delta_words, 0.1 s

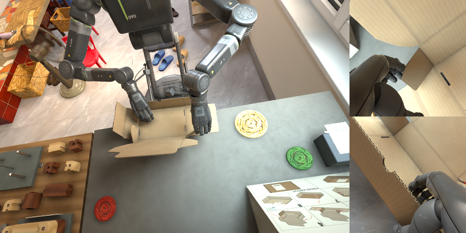R -275 790 458, 6 99 -12, 44 -13 -89, 63, tips 15 9 124, 21 86 125, 3 88 125, -12 80 122, -27 82 109. L -26 730 358, -1 97 25, -3 -25 97, 75, tips 15 -2 124, 21 -93 125, 4 -92 125, -13 -92 122, -28 -94 107. Base. Camera 802, -15 87 47, 98 17 0

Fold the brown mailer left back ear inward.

R left 1 down 7 away 2 tipaway 1 tipleft 1 close 3t500500500i500499500m501496500r500500500l500500500 L left 28 up 3 away 22 tipnear 7 close 1t500500500i501502500m500500500r500500500l500500500 B500500500
